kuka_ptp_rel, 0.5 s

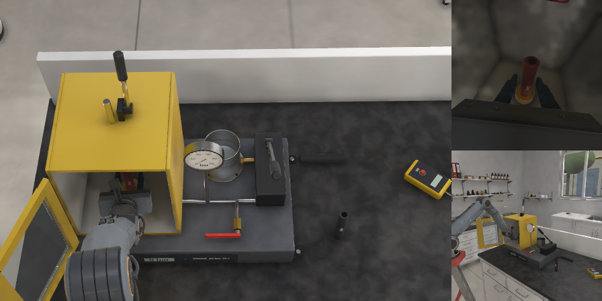R joints -53 49 99 7 -26 -4, 528 658 965, 55 65 -53, 76 -65 0, 52. Torso joints 723. Camera 104 -165 2469, 37 39 -84, 70 -71 -2

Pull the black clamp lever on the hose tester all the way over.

PTP_REL {A1 -0.25, A2 -2.86, A3 5.61, A4 -0.16, A5 -2.74, A6 0.42}
